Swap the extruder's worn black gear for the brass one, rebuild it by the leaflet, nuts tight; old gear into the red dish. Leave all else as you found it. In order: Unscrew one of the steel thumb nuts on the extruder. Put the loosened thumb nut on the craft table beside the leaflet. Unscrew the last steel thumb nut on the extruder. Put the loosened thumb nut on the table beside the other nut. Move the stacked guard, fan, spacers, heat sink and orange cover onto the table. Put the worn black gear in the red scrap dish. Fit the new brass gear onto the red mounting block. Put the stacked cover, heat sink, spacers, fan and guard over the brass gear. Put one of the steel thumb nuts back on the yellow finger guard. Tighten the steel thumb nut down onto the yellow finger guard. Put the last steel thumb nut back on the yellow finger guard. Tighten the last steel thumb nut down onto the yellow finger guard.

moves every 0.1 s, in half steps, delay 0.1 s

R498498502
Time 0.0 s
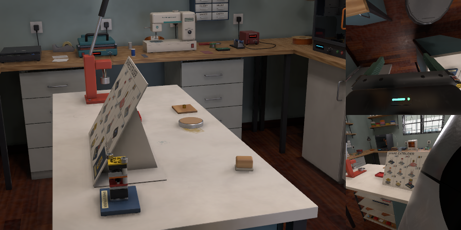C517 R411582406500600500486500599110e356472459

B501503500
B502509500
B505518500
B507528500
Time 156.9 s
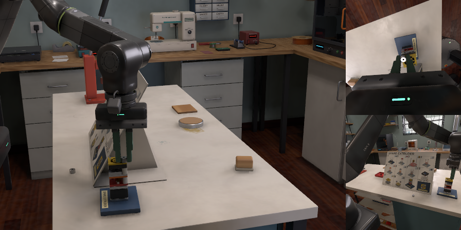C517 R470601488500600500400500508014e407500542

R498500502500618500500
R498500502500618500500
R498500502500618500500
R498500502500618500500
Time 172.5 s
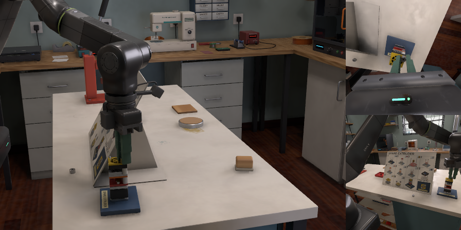C517 R470601488500600500549500413015e407500542

hold
R498498502500500498510
hold
hold
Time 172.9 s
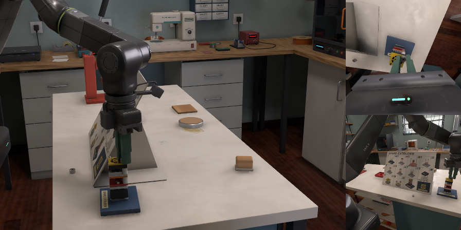C517 R470601488500600500549500413015e407500542

hold
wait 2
R496478502
R492460506500494500519
R469466525500470500500
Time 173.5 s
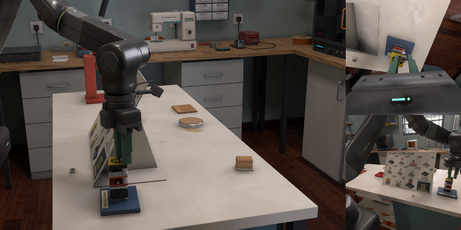C517 R470600488500600500549500413025e406499542

R444484547500442500500
R429492563500424500500
R425496570500416500500
R424498576500414500500
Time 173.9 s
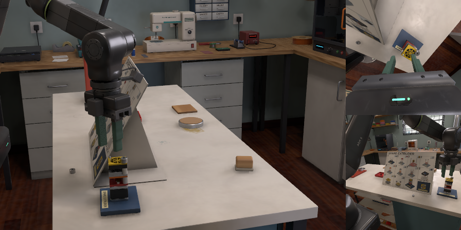C517 R459595497500600500578500437044e398490548

R426498579500412502500
R430498583500412502500
R434498585500412500500
R438498587500412500500
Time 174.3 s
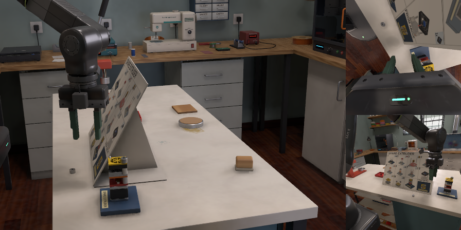C517 R444595514500600500600500499044e386479558

R442504587500414502500
R450528578500414502500
R461556562502418500500
R478578537502434500500
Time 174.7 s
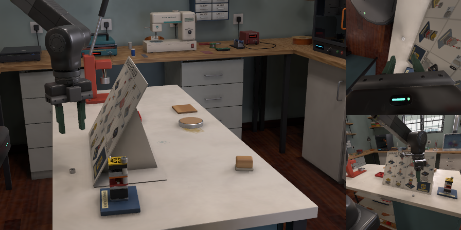C517 R431598532500600499579500561044e377473568

R491584514500452500500
R498570502500468500500
R498546502500482500500
R498524502500490500500
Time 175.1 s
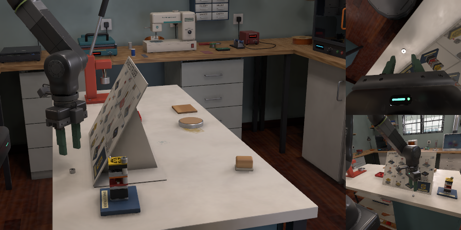C517 R428615537500600500549500587044e387478566

R500512500500494500500
hold
R498500500
hold
